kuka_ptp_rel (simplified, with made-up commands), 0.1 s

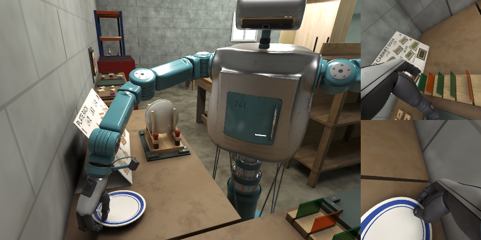R joints 91 27 -109 50 87 -45 26, 665 -262 32, -20 -1 -98, 98 4 -20, 10, tips 15 36 122, 23 61 124, 6 61 124. L joints 40 100 -39 137 62 -53 53, 401 369 180, 0 0 -100, -100 0 0, 96, tips 15 12 123, 21 -106 124, 4 -106 125. Torso joints 287. Base. Camera 922 131 516, -80 -45 -39, -50 87 1

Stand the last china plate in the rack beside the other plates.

R: PTP_REL {A1 1.30, A2 1.44, A3 -0.24, A4 3.06, A5 -0.97, A6 -0.73, A7 1.78}
R: GRIP(3.6)
R: SET_thumb({thumb_x 0.5, thumb_y 1.3, thumb_z -0.2})
R: SET_index({index_x 0.1, index_y -1.3, index_z -0.5})
R: SET_middle({middle_x 0.2, middle_y -1.3, middle_z -0.8})
L: PTP_REL {A1 0.02, A2 0.12, A3 -0.05, A4 0.07, A5 0.00, A6 0.10, A7 0.05}
